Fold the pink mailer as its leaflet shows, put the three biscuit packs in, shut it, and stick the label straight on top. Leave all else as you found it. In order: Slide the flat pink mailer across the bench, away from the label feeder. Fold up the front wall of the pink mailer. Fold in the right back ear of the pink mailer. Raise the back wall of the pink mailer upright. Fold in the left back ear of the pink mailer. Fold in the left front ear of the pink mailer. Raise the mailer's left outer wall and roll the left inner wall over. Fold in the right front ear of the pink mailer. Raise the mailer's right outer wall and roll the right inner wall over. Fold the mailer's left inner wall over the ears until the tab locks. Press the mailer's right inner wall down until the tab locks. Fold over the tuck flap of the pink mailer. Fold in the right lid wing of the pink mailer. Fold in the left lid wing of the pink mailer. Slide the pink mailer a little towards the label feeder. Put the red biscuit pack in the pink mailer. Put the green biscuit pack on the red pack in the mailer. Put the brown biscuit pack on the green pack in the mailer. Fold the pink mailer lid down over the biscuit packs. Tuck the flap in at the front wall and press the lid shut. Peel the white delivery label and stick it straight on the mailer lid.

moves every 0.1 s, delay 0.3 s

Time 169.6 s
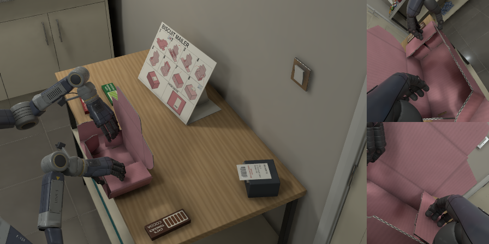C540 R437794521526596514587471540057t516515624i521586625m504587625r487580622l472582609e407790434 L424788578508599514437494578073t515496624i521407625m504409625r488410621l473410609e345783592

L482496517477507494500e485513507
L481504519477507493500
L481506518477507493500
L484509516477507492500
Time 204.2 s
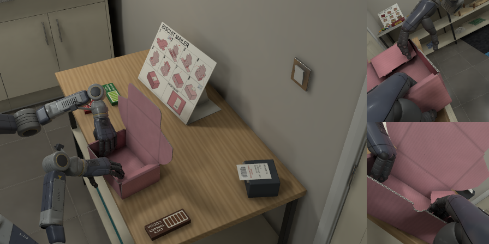C540 R432803528521597511585476547075t515502624i521591625m504592625r488598621l473594607e406794438 L420811570485597480452510587003t517461623i519442625m503444625r487445621l472446609e347787587

R489501502498501500500 L495500504500504502500
R492501501499501500500r499496500 L496501503500503502500
R495500501500502500500 L498501502499502501500
L498504501
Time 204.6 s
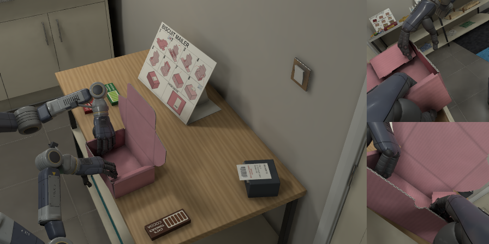C540 R426803529521597508586477545075t515502624i521591625m504592625r488594622l473594607e407794442 L418811572483597481460510591003t517461623i519442625m503444625r487446621l472446609e348785588

L498508500500500501500
L499510500
L499511500
R500501500 L499512500
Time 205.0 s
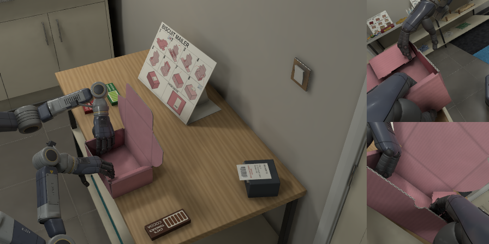C540 R424803529522597507587477544075t515502624i521591625m504592625r487591622l473594607e407794445 L417811573483597482463511592002t517461623i519442625m503444624r487446621l472446609e349784588

Rr500501500
hold
hold
hold
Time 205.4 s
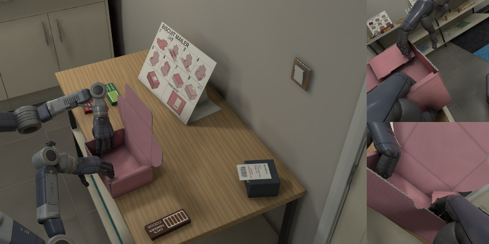C540 R424803529522597507587477544075t515502624i521591625m504592625r487591622l473594607e407794445 L417811573485597482463511592002t518461623i519442625m503444624r487446620l472446609e349784588

Rr501501500
R501500500
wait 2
Rr499500500
hold
R501501500499499500500t500497500i500504500m500503500r499504500l500503499
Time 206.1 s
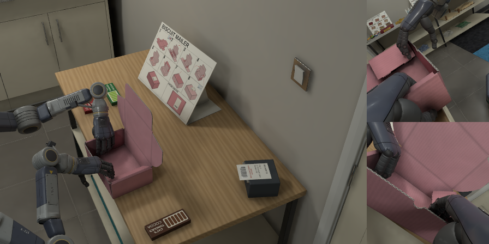C540 R424803529522597507587477544075t515502624i521591625m504592625r488592622l473594607e407794445 L417811573485597482463511592002t518461623i519442625m503444624r487446620l472446609e349784588

R506501498497494500500t500493500i500508500m500508500r499508500l500506497
R512502495495488501500r499509500e503492483
R515504493493482502500r499508500
R515505492492478503500
R514505493492476504500
R513505493494475504500r500499500
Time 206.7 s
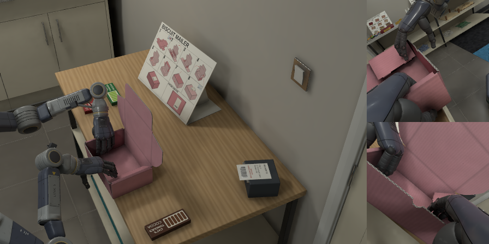C540 R427804528521598505582479553088t515495624i521599625m504598625r488600622l473597606e408792441 L417811573485597482463511592002t518461623i519442625m503444624r487446620l472446609e349784588

R512504493495475505500l499502499
R512503492496475505500r500498500
R513503492497475505500r500498500l498503499e502490489
R513502492498476506500r500498500e503490494
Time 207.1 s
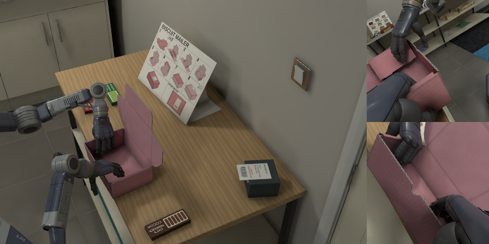C540 R432806525516599500559491580090t515494624i521599625m504599625r487604622l474596606e408789431 L417811573485597482463511592002t518461623i519442625m503444624r487446620l472446609e349784588

R510501494499481505500r500498500l497504498e503493499
R507501496499487503500r500498500l498503499e503496501
Rl499502499e502498502 Le500499501
R501501500500498501500l500501500
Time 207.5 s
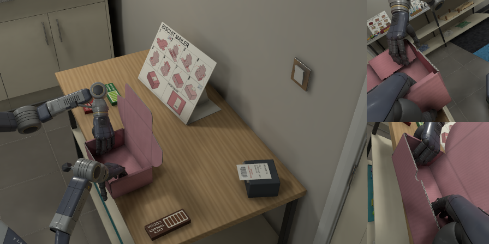C540 R437807521508600500525498597090t515494624i521599625m504599625r488601621l473599605e409784427 L417811573485597482463511592002t518461623i519442625m503444624r487446620l472446609e349784588

hold
Rr499499500
R502501500500499501500t500506500i500496500m500495500l500497502
R506501500499491503500t500507500i500495500r500499500l500495502
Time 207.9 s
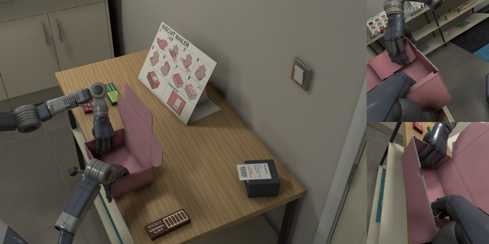C540 R439807520505600500513499599090t515494624i521599625m504599625r488600621l471601604e409783427 L417811573485597482463511592002t518461623i519442625m503444624r487446620l472446609e348784589

R510501499499482505500t500506500i500495500m500495500l500499500
R512502500499477508500t500507500i500495500m500495500l500502499
R512501501499476509500t500507500i500495500m500495500
R510501503498477510500t500506500i500495500m500500501
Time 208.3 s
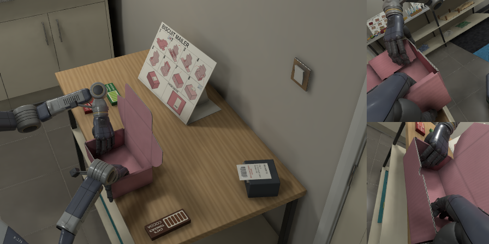C540 R440807520503600500507500600081t515500624i521595625m504596625r487600621l473597606e410783428 L417811573485597482463511592002t518461623i519442625m503444624r487446620l472446609e348784589

R510501504497478510500t500506500i500495500m500502500l500504498
R509502505496482510500t499505500i500495500
R507502505496487509500t499505500i500499500
R504501503497494506500i500501500
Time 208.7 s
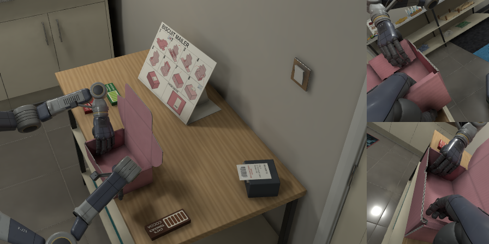C540 R444807520490599497471500596068t516507624i521589625m504592625r488600621l473599605e415777440 L417811573485597482463511592002t518461623i519442625m503444624r487446620l472446609e348784589

Rt500503500l499501499
Rt500503500
Rl500502499
Rt500502500
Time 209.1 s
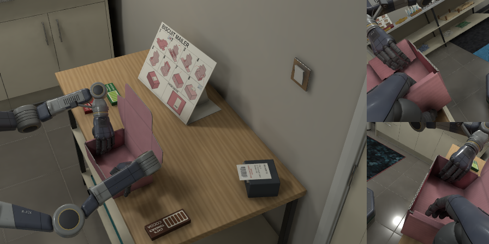C540 R447808522479597489452499588062t515513624i521588625m504594625r488600621l473602603e418769456 L417811573485597482463511592002t518461623i519442625m503444624r487446620l472446609e348784589

R500501500t500502500
hold
Rt500497500
Rt500504499i500495500m500497500r500498501
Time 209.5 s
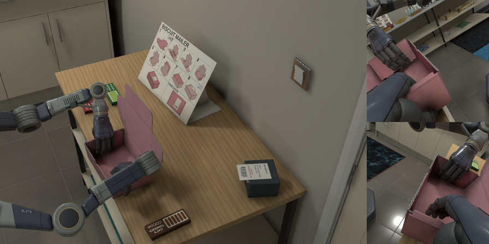C540 R447808522479597489453499588060t515516624i521589625m504594625r488600621l472605602e418769456 L417811573485597482463511592002t518461623i519442625m503444624r487446620l472446609e348784589

hold
R500500500
R500499500t500504500i499496500m500498500
R500498500i499496500m500498500r500501500
R501498500i500496500m500498500
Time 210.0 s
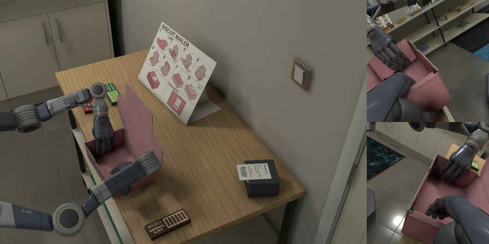C540 R447808522479597489453500588055t515519624i521587625m504592625r488598622l472604602e418769456 L417811573485597482463511592002t518461623i519442625m503444624r487446620l472446609e348784589

R501499499t500502500i500495500m500498500
R501499499t500502500m500498500
R501499498i500496500m500498500
R501499498t500502500i500496500m500498500
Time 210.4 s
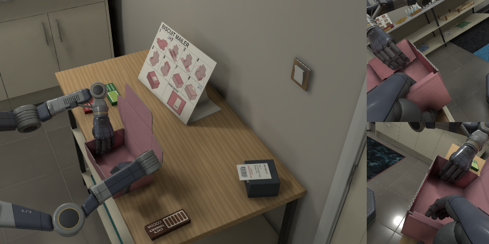C540 R447807521479597489453500588049t515523623i521584625m504589625r488598622l472604602e418768456 L417811573485597482463511592002t518461623i519442625m503444624r487446620l472446609e348784589

R501499499
R501499499t500502500i500496500m500499500
Ri500496500m500498500
R501500498
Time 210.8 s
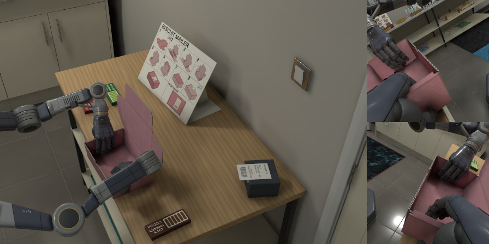C540 R447806521479597489453500588045t515525623i521582625m504587625r488599622l472604602e418768455 L417811573485597482463511592002t518461623i519442625m503444624r487446620l472446609e348784589

Rt500501500i500496500
R501500499t500502500m500499500
Rm500499500
Rt500503499i500495499m500498500
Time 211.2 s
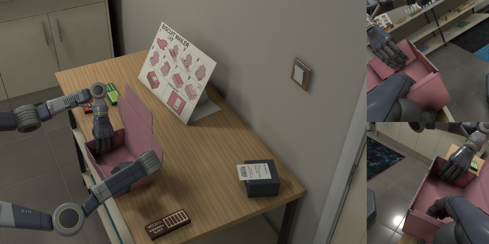C540 R447806520479597489453500588041t515526623i521581626m504585625r488599622l472604602e418768455 L417811573485597482463511592002t518461623i519442625m503444624r487446620l472446609e348784589

Rt500504499i500494499m500498500
Rt500504499m500498500
Rt500504499i500494500m500498500
Rt500505499i500494500m500497500
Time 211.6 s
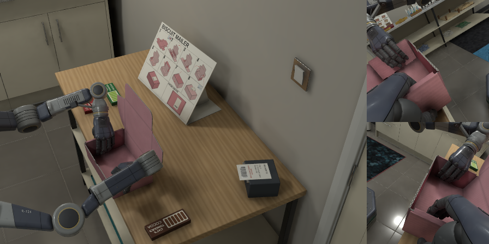C540 R448806520479597489453500588038t515529623i521579625m504584625r488599622l472604602e418768455 L417811573485597482463511592002t518461623i519442625m503444624r487446620l472446609e348784589

Rt501505499i500493500
Rt501506499i499493499m500497500r500499500l500499500
Rt501506498i499492498m500496499
Rt500506498i500492498m500496499
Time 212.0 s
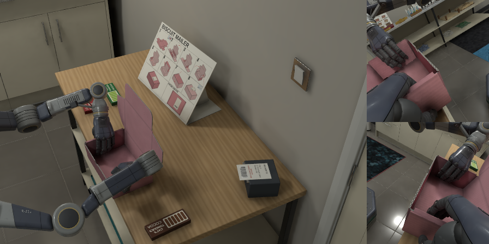C540 R448806520479597489453500588029t516534622i521576625m504581625r488599622l472604602e418768455 L417811573485597482463511592002t518461623i519442625m503444624r487446620l472446609e348784589

Rt500507498i500493499m500497499r500499500
R500500500t500507498m500498500l500483507
Rt501508497i500495499m500497500r500499500
Rt501509497i500494499m500497500r500498500l500487505
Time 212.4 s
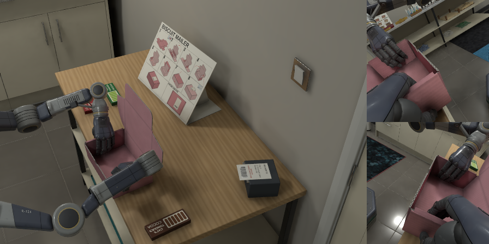C540 R448806520479597489453500588019t516539621i521570624m504576624r488598622l473603602e418768455 L417811573485597482463511592002t518461623i519442625m503444624r487446620l472446609e348784589

Rt501510497i500493499m500497500
Rt501511496i500493498m500497499r500498500
Rt501512495i500493498m500497499r500498500
Rt501514494i500494498m500497499r500497500
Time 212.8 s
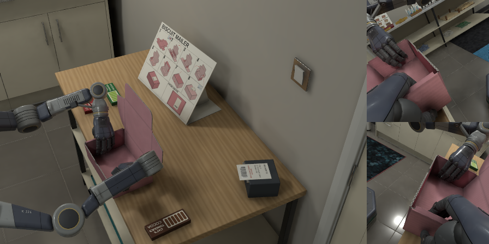C540 R448806519479597489453500588013t516542620i521567624m504573624r488596622l472587609e418768455 L417811573485597482463511592002t518461623i519442625m503444624r487446620l472446609e348784589

Ri500494499m500498500
R498500504t502515493i499493498m500498500r500497500
R497501506t502516493i499491498m500498500r500497500
R496501507500499500500t502518492i500490497m500498500r500497500
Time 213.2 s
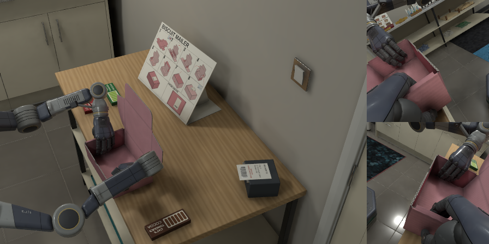C540 R448806519479597489453500588007t516544620i521563624m504569623r488594622l472586610e418768455 L417811573485597482463511592002t518461623i519442625m503444624r487446620l472446609e348784589

R496501507t502520490m500498500r500496500
Rt503523489i500490497m500497500r500496500l500499500
Rt503524488r500496500
Rt503525487r500496500
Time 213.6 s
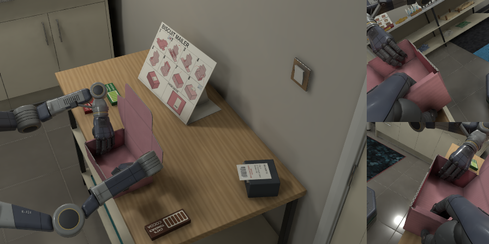C540 R448806519479597489453500588006t516543621i521562624m504567623r488590622l472586610e418768455 L417811573484597483463511592002t518461623i519442625m503445624r487446620l472446609e348784589

Rt503525486i499489496m500499499r500495499
R497501505t504526486r500495499l500499500
R497501504t504527485i499488496r500495499
R498500504m500498499r500495500
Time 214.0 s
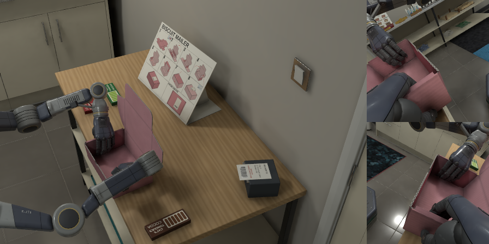C540 R448806519479597488453500588004t516543621i521562624m504564623r488585622l473585610e418768455 L417811573484597483463511592002t518461623i519442625m503445624r487446620l472446609e348784589

R498500503i500487495r500495500l500499500
Rr500495500
R498500504t504527484i500485494m500496499r500496500
Ri499485495r500496500
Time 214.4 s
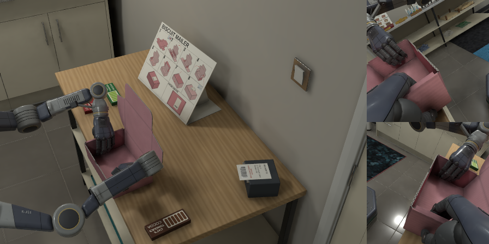C540 R448806519479597489453500588004t516544621i520563624m504565623r488578621l473584610e418768455 L417811573485597483463511592002t518461623i519442625m503444624r487446620l472446609e348784589

Rt504527485r500496500
Rr500496500
R498500503r500496500
R499501503r500496499
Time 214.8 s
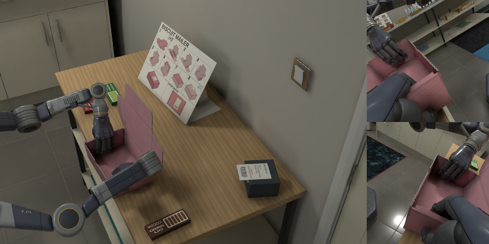C540 R448806519479597489453500588004t516545621i521563624m504565623r488572621l473583610e418768455 L417811573485597483463511592002t518461623i519442625m503444624r487446620l472446609e348784589

R499504502501500500500
R500506501502500501500i500484494r500497500
R500511500
R500516500501500501500e500504499
